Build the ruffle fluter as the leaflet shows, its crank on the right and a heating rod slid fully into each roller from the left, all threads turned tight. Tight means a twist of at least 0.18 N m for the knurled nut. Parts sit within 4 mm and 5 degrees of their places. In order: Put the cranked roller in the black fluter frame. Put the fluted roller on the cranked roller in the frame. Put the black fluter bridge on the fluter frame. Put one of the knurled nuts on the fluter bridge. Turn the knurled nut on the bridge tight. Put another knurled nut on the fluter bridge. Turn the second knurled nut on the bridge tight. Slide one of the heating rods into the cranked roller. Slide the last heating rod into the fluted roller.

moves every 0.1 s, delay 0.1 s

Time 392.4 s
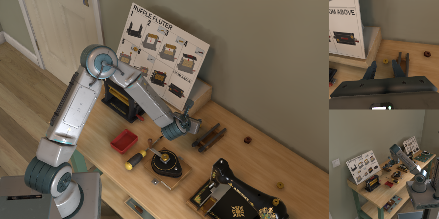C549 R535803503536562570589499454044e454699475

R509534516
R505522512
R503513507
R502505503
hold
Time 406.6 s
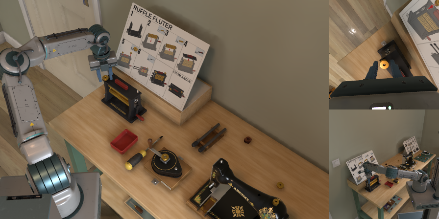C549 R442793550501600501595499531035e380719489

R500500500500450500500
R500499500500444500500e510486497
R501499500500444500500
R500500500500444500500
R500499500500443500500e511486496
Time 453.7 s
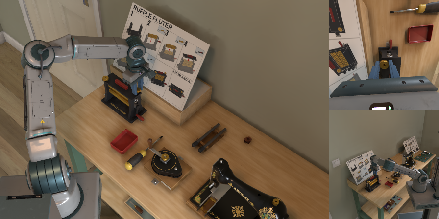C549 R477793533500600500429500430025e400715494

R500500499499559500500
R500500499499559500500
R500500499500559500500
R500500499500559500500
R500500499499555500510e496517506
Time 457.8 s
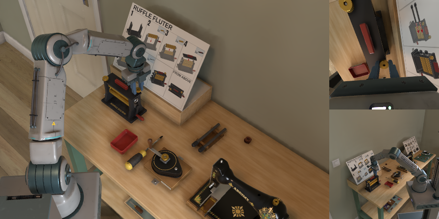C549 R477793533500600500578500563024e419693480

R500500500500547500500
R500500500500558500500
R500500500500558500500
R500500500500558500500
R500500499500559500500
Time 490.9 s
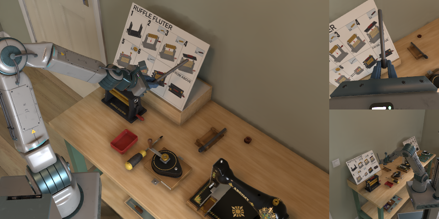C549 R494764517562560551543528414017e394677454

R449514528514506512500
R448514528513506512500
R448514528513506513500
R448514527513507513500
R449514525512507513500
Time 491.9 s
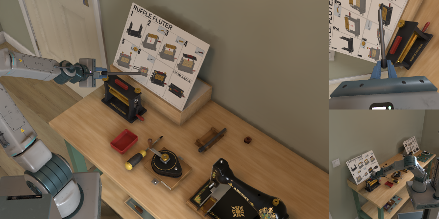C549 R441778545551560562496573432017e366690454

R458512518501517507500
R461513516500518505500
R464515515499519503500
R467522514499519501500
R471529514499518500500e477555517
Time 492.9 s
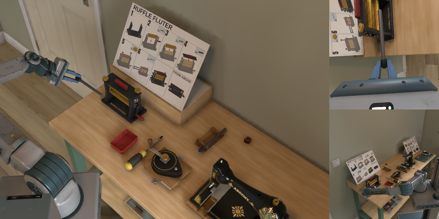C549 R411803560570566528454571447017e343733465

R504511502
R502504501
hold
hold
hold
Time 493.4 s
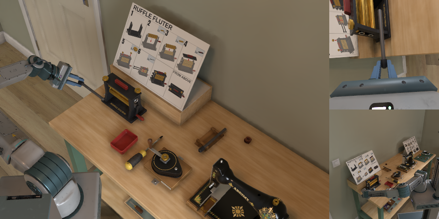C549 R412809561570566527453571448017e343737468

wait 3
R498500505
R495500513
R489502525
R485502534500500500500
R488503540
R497504540
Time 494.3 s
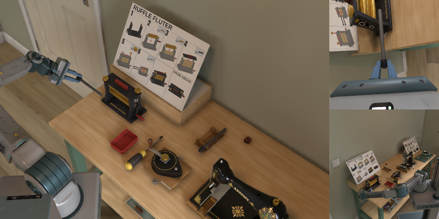C549 R408809570570566527453571448017e347741474

R509504534
R517504526
R519502512
R516500500
R511498493
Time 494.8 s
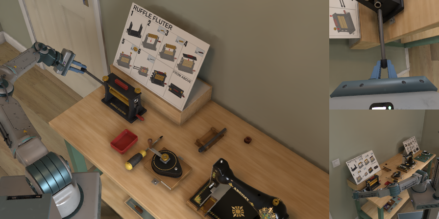C549 R412811586570566527452571448017e358748486

R509499492
R508500493e495500496
R506500494
R504499495
R503500497
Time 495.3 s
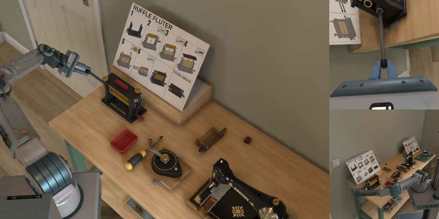C549 R417811582570566527453571448017e357747484

hold
hold
hold
hold
R503499497
R507499493
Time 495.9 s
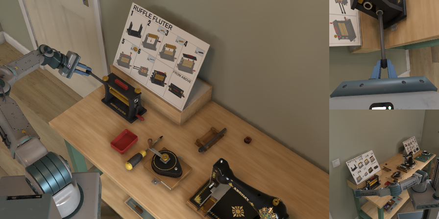C549 R418811582570566527453571448017e356746484

R513499487
R519499482
R525499477
R528499474
R530499473
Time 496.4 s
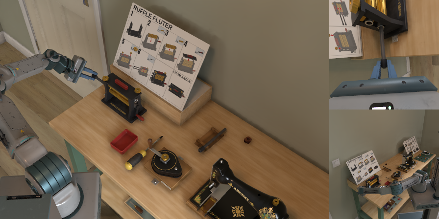C549 R427811573570566527453571448017e354741481

R529500474
R525500477
R520500481
R515499486
R510499490
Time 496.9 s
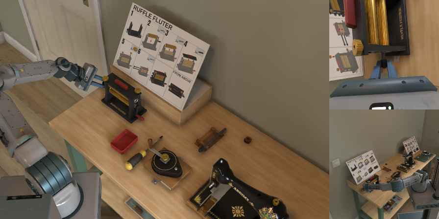C549 R440812562570566527453571448017e355734479

R506499494500501500500
R503500497
R502500498
hold
hold
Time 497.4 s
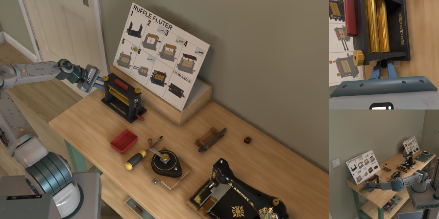C549 R442812559570566527452571448017e356732479

hold
hold
R500500500500500500510
R500500500500500500509
hold
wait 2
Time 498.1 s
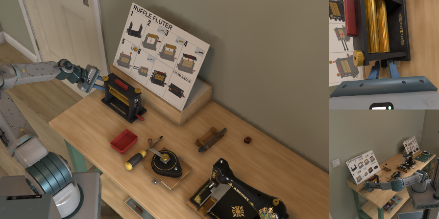C549 R442812559570566527452571448026e356732479

hold
R497497499
R494493497
R489486495
R487480493
R490470492498499500500e493481484
R495461490496498499500
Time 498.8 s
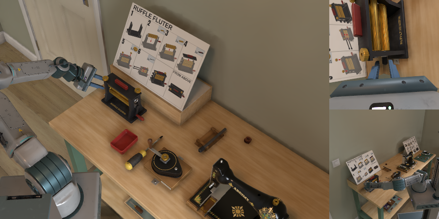C549 R438806558570566527452571448026e353729476

R503453490495497499500
R510452489494496499500
R519460486491494499500
R525469483489493498500
R531482479487491498500
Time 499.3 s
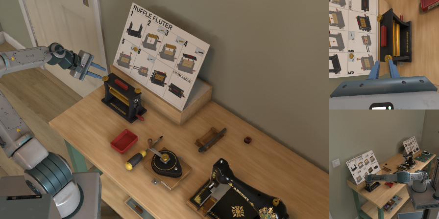C549 R441785552569568525457566438026e356712468

R535491477486490498500
R537498475485489498500
R538500474484489498500
R538502473483488498500
R539504474484488499500
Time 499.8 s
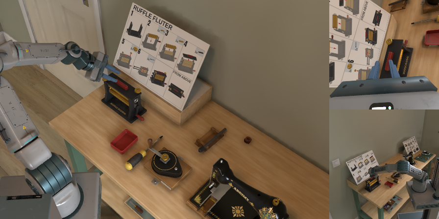C549 R458780540567571519473549417026e370698467

R539506474484488499500e530485504
R538508474484488499500e530488505
R537511474484487500500e532490506
R538513473484487500500e535491506
R539514473485487500500e536493507
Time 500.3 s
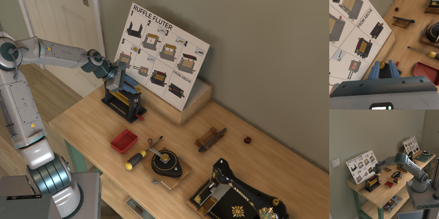C549 R478784526565575513494522403026e386690469

R538514473485488501500e537494507
R538514474485487501500
R538515474484487501500
R538515473485487501500
R538515474485487501500
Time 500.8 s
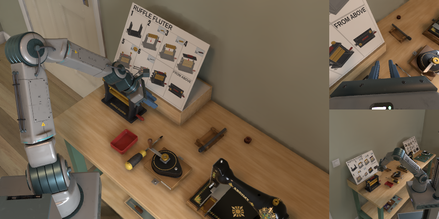C549 R498792512562578506517494402026e405688473

R538515473485486502500
R538515474486486502500
R538514474486486502500
R538514473486486502500
R538514474486486503500
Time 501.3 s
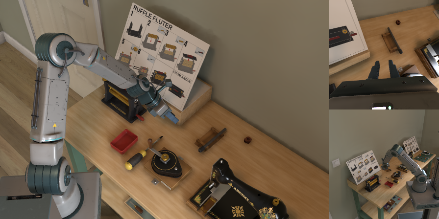C549 R518799498559581500540470413026e426689475

R537515474486487503500
R532513478488489503500
R525510482491491502500
R517506488494493501500
R510504493496496501500
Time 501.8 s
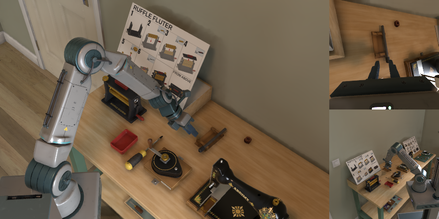C549 R535806486556583494559455433026e446692472

R504502497
hold
R500499499500500500500
hold
hold
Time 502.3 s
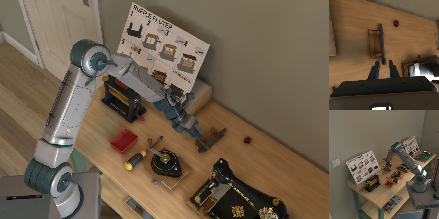C549 R538807484555583493562453437026e450693471

hold
hold
R501506497
R502513493
R503521489
R504526488500499500500
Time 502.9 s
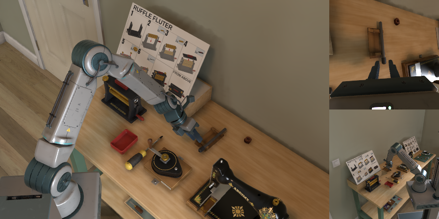C549 R538811483555583493562453437026e450694472

R507525490
R508520494
R509514497
R507512499
R505508499
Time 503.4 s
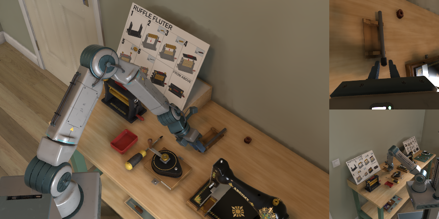C549 R542821479556583493562453437026e454703478

R504505500
hold
hold
hold
R499500500500500500474
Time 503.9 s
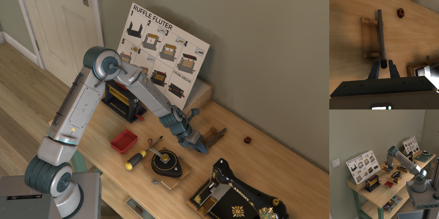C549 R543823479556583493562453437026e456705479

hold
hold
hold
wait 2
R500497500
R500492500500500500500
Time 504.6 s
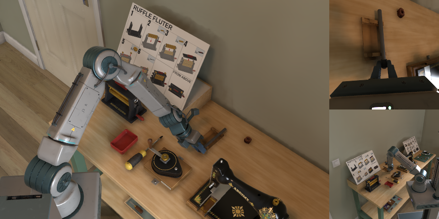C549 R543823479556583493562453437017e456706479

R500484500
R497476501501501499500
R491470505503503499500
R483467511505505499500
R474465517508507498500
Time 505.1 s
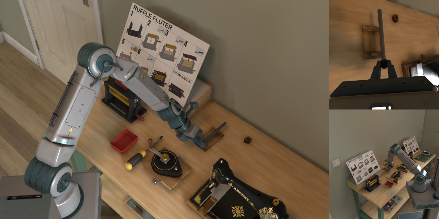C549 R541813480556583494560454434017e453698474

R468464521510509497500e459477494
R462465523511511497500e455478494
R460465525511512498500e455480491
R460465525512512498500
R459465526512512498500
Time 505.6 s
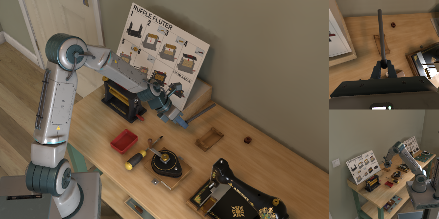C549 R523795492558581498545466417017e434685469

R459466526512512498500
R459469526513512498500
R458477527513512498500
R456485528514512498500
R454494530514512498500
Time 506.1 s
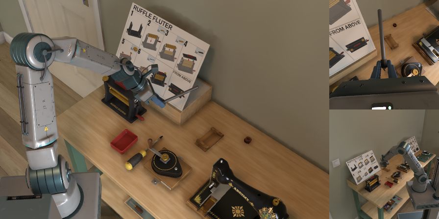C549 R501780505561579504525486404017e413678461

R453500530515513499500e457510507
R453504530515513499500e456514509
R452506530515513499500
R452506530515513499500
R452506531516512500500
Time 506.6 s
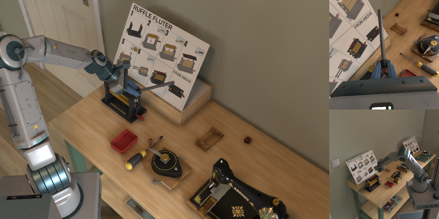C549 R477781521564576510501512401017e392683463

R452507531516512500500
R452506530516512500500
R452506530516512500500
R452506530516512501500e462528501
R452507530516512501500
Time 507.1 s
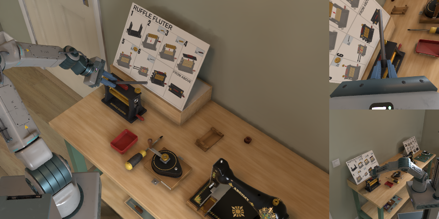C549 R452784536567573517480540411017e372694464

R452508530516512501500
R452509530516511501500
R453511530516511502500
R455516528515510502500
R459521526514510502500
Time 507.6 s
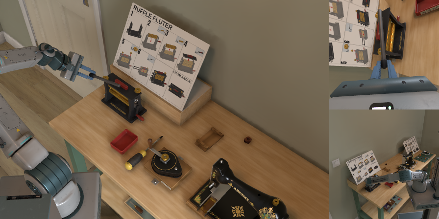C549 R427789552569569523461562432017e355710465

R466523521511508501500
R475521516509505501500
R484515510506503501500
R491509505
R496504502501501500500
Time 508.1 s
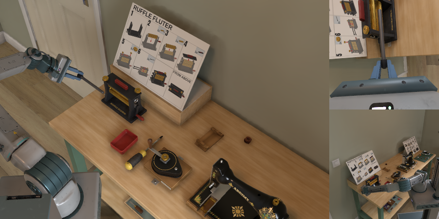C549 R413798561570566527452571448017e347726467

hold
R500500500
hold
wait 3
R498500505e500506503
R494500513e502510507
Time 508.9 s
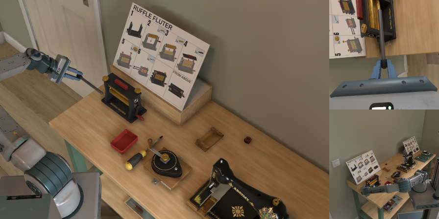C549 R412799561570566527452571449017e347727468

R489502525e506515514
R486502534500499500500e512518523
R489504540e518520527
R497504540e522522530
R509504534
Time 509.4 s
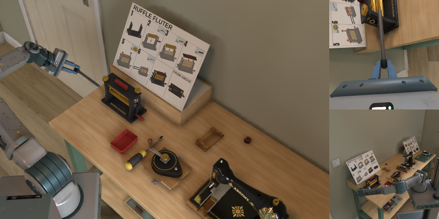C549 R407800575570566527452571448017e351735476

R518503526
R519502512
R515500500
R511500492
R509499491
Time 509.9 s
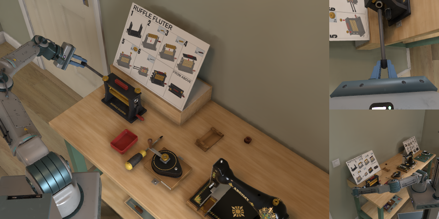C549 R414802585570566527452571448017e359740485

R508499493
R506499495499500499500
R504500496
R503500497
hold
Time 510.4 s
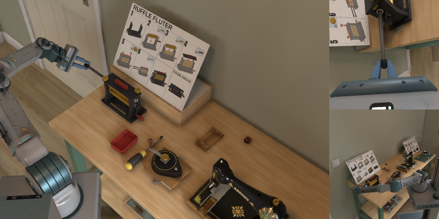C549 R417802582570566527453571448017e358738483

hold
hold
R503499497
R507499493
R513499488
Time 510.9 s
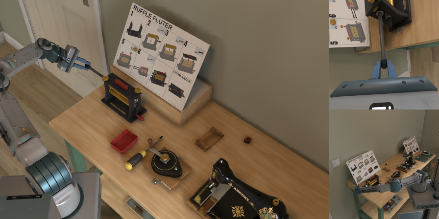C549 R419802581570566527453571448017e358737483

R519499482
R526499477
R529499474
R530499473
R528499474
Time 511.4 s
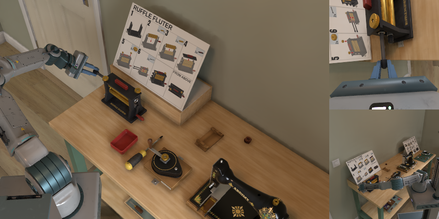C549 R430802570570566527453571448017e357731480

R525500477
R521500481
R515499486e500496498
R510499491e499498498
R506499495e500499499
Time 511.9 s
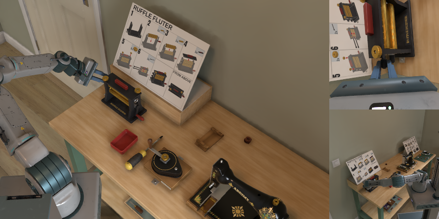C549 R441802561570566527453571448017e358725478

R504499497e501499500
Re500500500
hold
hold
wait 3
R500500499500500500510
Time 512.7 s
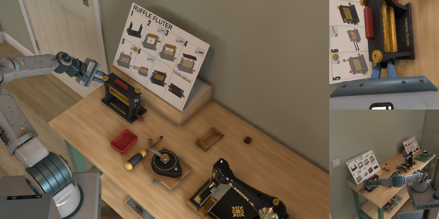C549 R442802560570566527453571448017e358724478

R500500499500500500509
hold
hold
hold
hold
R497496499
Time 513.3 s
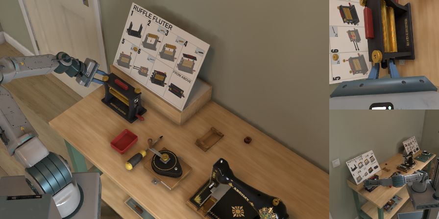C549 R442802559570566527453571448026e358724477

R492492497
R484484495
R477478494500500500540
R472473496500500500540
R469471500500500500523
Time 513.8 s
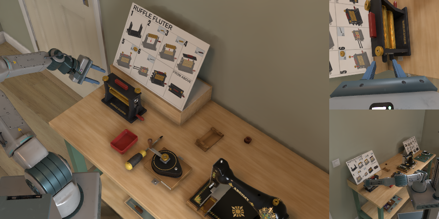C549 R435795557570566527453571448062e355720473

R467469504
R468470505e491494485
R472474505
R478479504
R485485504
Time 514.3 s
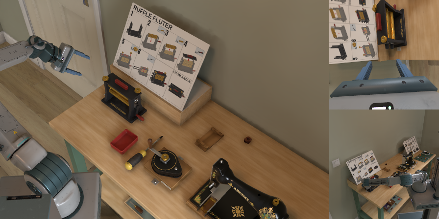C549 R419781559570566527453571448070e350716464

R491491502
R496497501
hold
R500500500
hold
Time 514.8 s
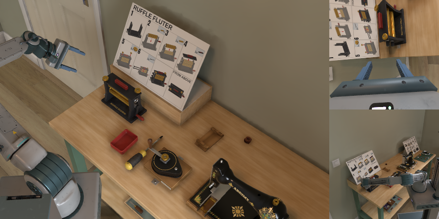C549 R416777560570566527453571448070e350715463

hold
hold
hold
hold
hold
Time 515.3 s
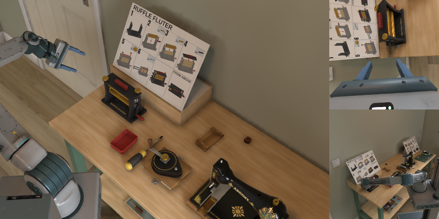C549 R416777560570566527453571448070e350715463

done
